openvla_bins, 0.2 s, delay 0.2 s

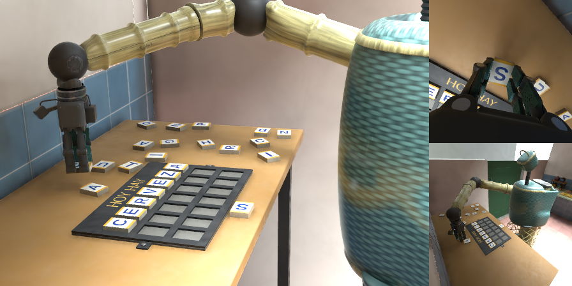R -315 41 1317, 3 95 32, -5 -32 95, 39. Base. Camera 508, -3 -95 -31

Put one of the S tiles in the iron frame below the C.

143 133 110 127 77 110 75 128 128 128
